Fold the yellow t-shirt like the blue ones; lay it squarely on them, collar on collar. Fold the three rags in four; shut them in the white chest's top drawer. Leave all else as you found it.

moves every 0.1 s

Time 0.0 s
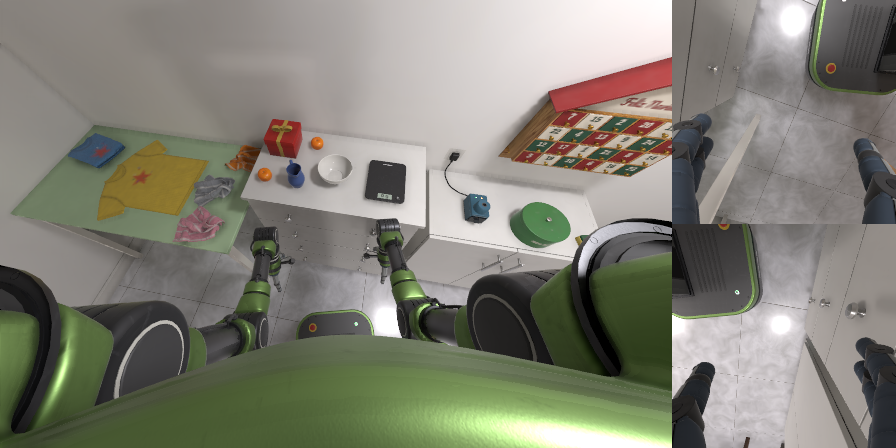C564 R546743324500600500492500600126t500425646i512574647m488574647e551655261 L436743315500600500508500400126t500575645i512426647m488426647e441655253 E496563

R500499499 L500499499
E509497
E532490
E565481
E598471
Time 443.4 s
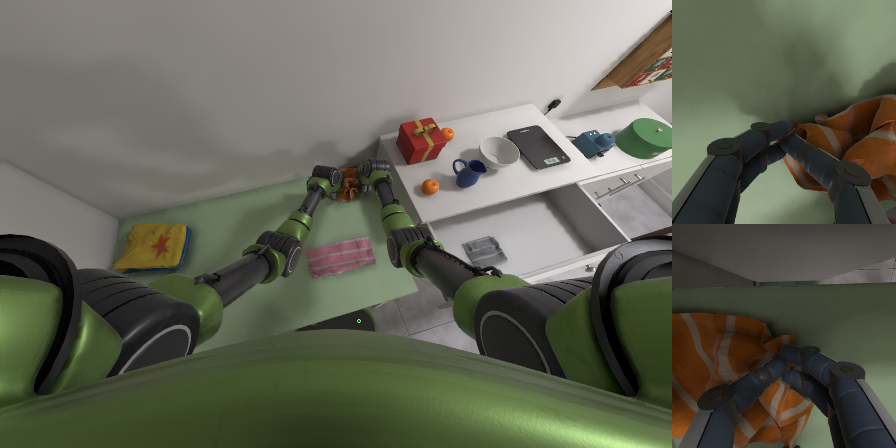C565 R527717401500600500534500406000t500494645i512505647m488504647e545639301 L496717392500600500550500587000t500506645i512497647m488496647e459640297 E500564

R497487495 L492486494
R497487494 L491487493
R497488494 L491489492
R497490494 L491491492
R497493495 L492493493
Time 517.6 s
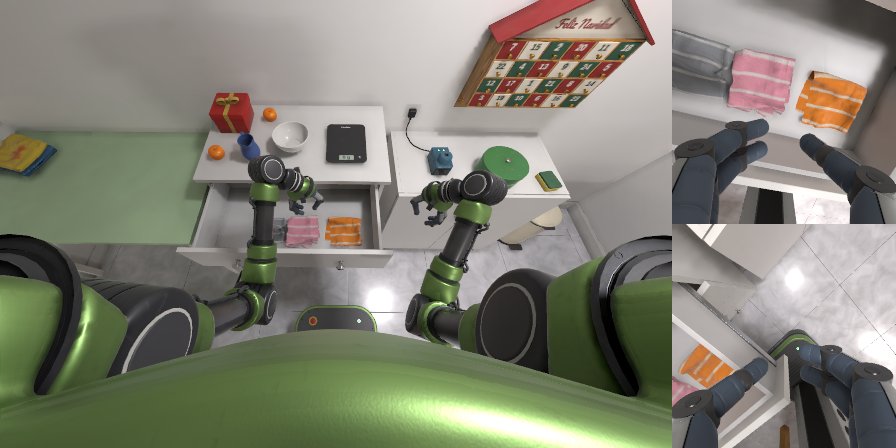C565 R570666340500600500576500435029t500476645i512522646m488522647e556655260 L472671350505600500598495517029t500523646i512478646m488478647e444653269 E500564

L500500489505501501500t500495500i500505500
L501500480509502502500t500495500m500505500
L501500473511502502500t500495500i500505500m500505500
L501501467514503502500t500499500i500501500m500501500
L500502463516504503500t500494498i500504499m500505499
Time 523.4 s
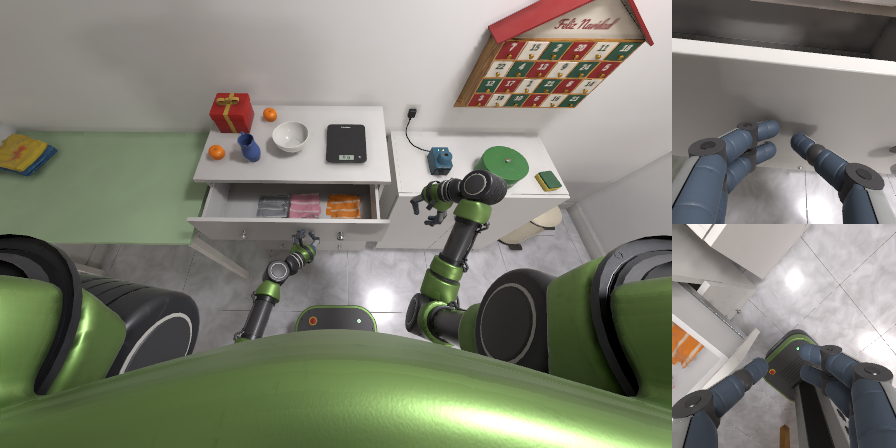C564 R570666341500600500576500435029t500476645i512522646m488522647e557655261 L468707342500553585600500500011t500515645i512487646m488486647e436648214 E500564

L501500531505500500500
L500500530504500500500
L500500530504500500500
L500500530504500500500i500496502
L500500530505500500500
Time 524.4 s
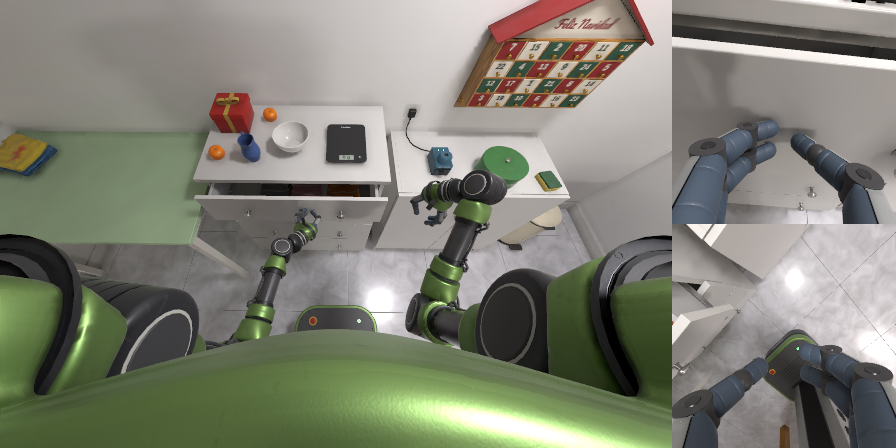C564 R570666340500600500576500435029t500476645i512522646m488522647e556655260 L468707366500542591600500500012t500515645i512487646m488486647e440654235 E500564

L499499525504500500500
L499499522503500500500
L500499519503500500500i500494502
L500499517
L500499514502500500500
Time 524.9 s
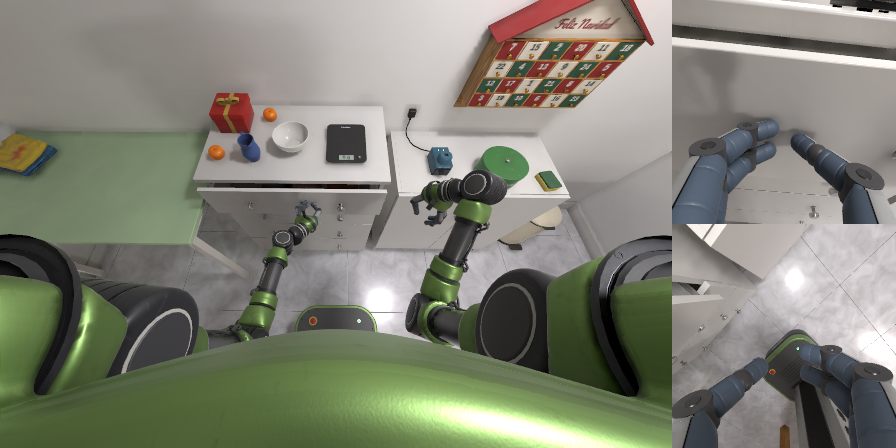C564 R570666340500600500576500435029t500476645i512522646m488522647e556655260 L468707374500538592600500500011t500515645i512487646m488486647e441655243 E500564

L499499512
Li500494502
Li500493503
hold
hold
L500498503501500500500
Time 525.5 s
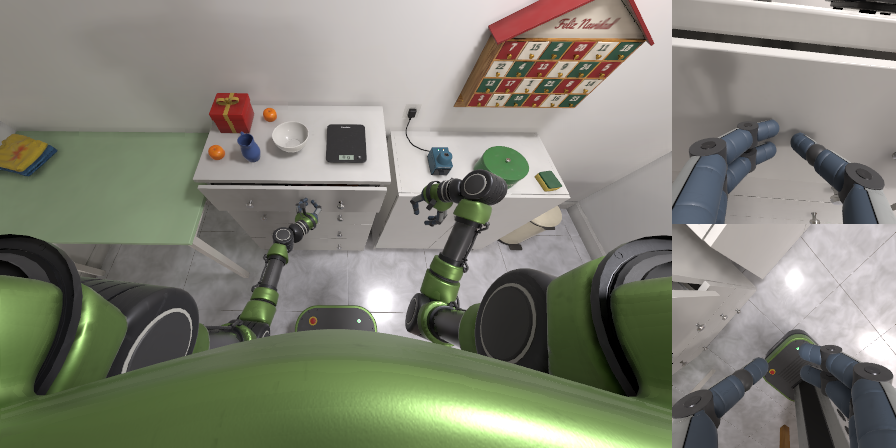C564 R570666340500600500576500435029t500476645i512522646m488522647e556655260 L468707378500537593600500500011t500515645i512487646m488486647e441655246 E500564

L499499506503500500500
L499499508504500500500i500492503
L499499509
L500498509
L500498509
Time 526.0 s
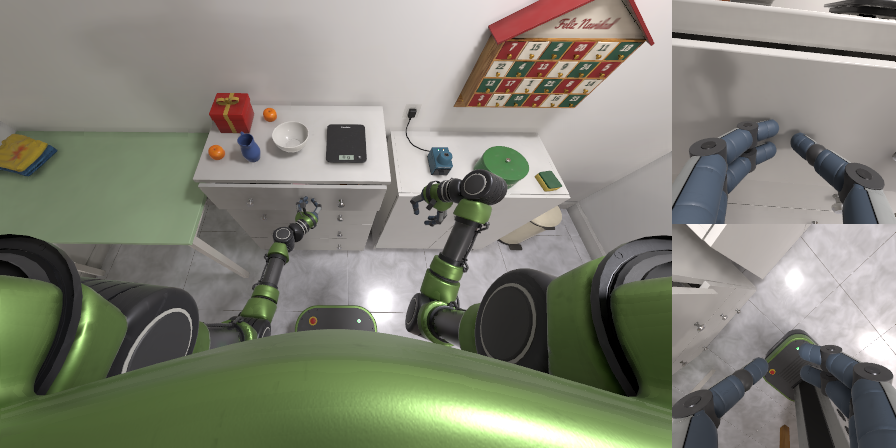C564 R570666340500600500576500435029t500476645i512522646m488522647e556655260 L468708380501534594600500500012t500515645i512487647m488486647e442655248 E500564

L499498509i500492502
L499498509
L499498509
L499499509
L499499509
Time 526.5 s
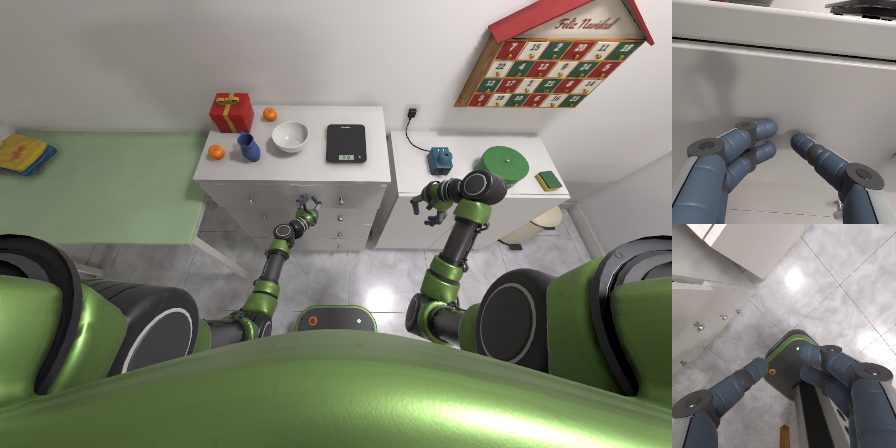C564 R570666340500600500576500435029t500476645i512522646m488522647e556655260 L468707383500534594600500500012t500515645i512485647m488486647e442655251 E500564

L499499507
L500499505
L500499503i500501500
L500499503i500505499
L500499503i500506498
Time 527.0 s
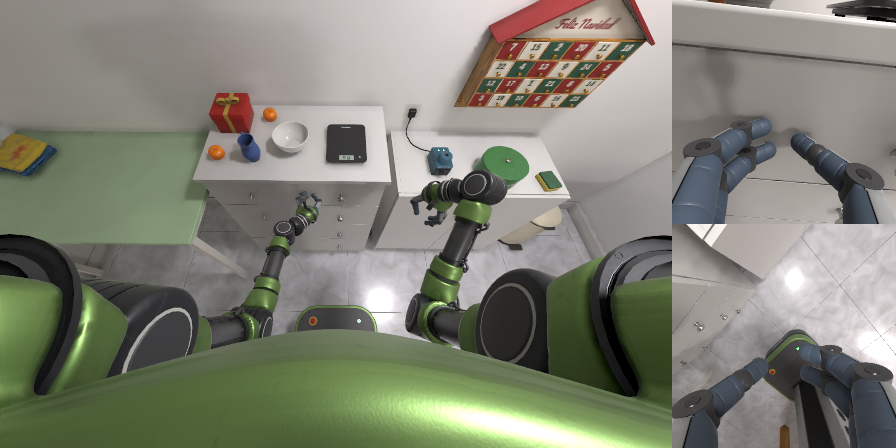C565 R570666340500600500576500435029t500476645i512522646m488522647e557655260 L468707385500534594600500500015t500515645i512480648m488486647e442655253 E500564

L500500503
L500499503i500503499
L500499504
L500499504
L500499505
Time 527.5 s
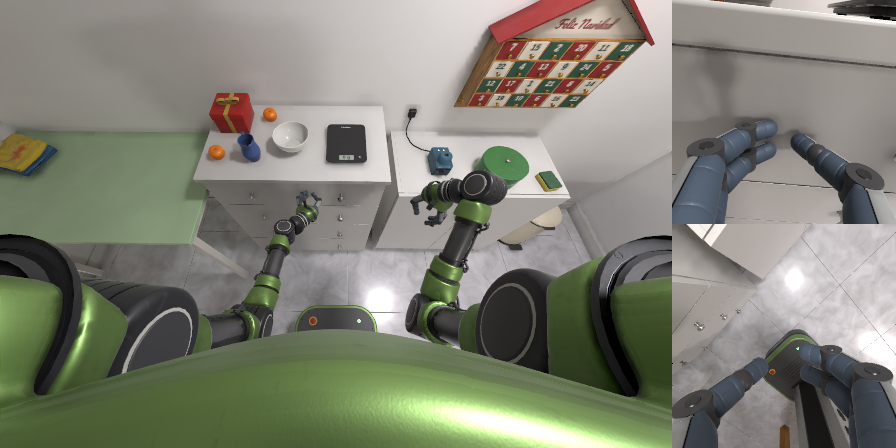C564 R570666340500600500576500435029t500476645i512522646m488522647e557655260 L468707387500534594600500500012t500515645i512486646m488486647e442655255 E500564

L500499506
L500499507
L501498508
L500500500500500500500
L501499500i500499502
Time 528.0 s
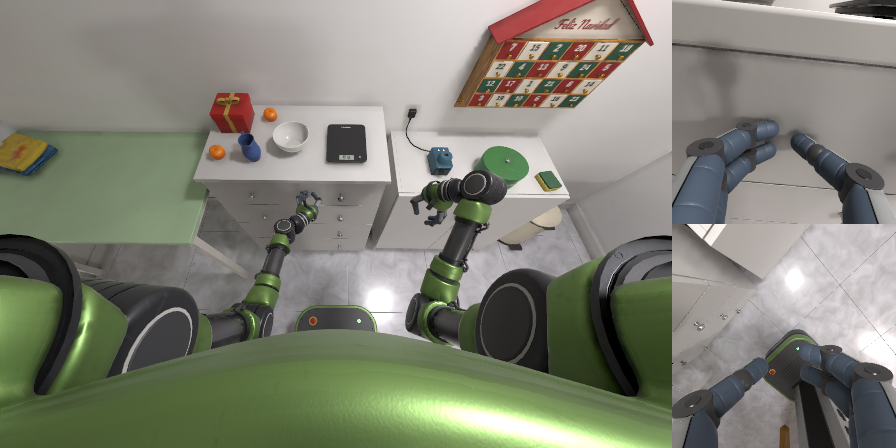C564 R570666341500600500576500435029t500476645i512522646m488522647e557655261 L468707388500533594600500500011t500515645i512487645m488486647e443655256 E500564

L501499500i500499502
Li500499502
Li500499502
hold
L500499502500501500500t500502500i500498502m500498500
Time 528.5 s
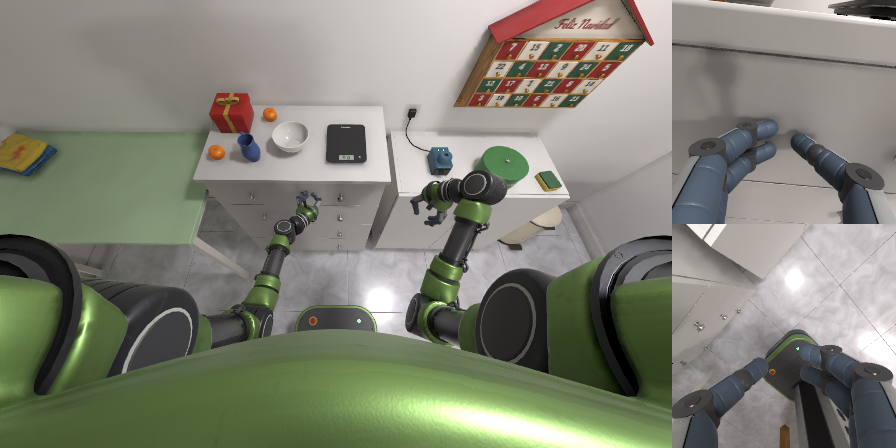C564 R570666340500600500576500435029t500476645i512522646m488522647e557655260 L468707387500533594600500500012t500515645i512486647m488486647e442655255 E500564

L501499499t500510500i500488501m500490500
L501498494t500518500i500476500m500482500
L500498486t500522500i500468499m500478500
L499497477t500516500i500477498
L499497470499500500500i500493499
